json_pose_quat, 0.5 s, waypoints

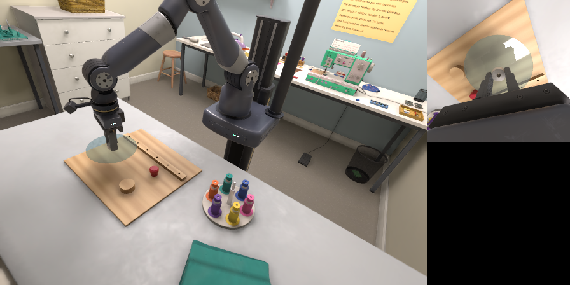R 562 -173 90, -1 0 -100, -31 -95 0, 29. Base. Camera 889 354 546, -72 -37 -58, -54 83 14
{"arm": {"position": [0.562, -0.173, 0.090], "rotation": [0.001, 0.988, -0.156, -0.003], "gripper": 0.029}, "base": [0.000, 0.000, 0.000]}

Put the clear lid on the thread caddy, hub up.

{"arm": {"position": [0.536, -0.075, 0.146], "rotation": [-0.001, 0.998, -0.056, -0.002], "gripper": 0.023}}
